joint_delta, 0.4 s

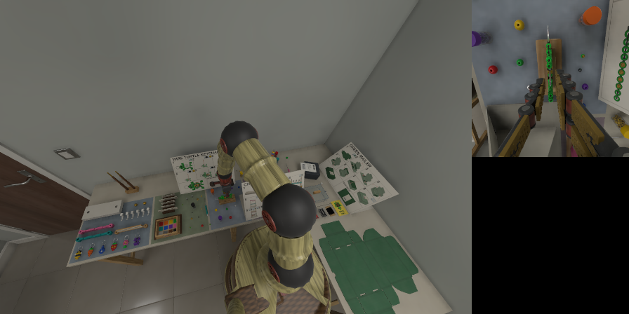R joints -9 24 52 89 -1 16 106, 500 72 111, 0 -1 -100, 99 -12 0, 16. Torso joints 426. Base. Camera 51 168 1110, 58 -21 -79, -33 -94 0

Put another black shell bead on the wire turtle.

R574530466454501549363500 B500500500
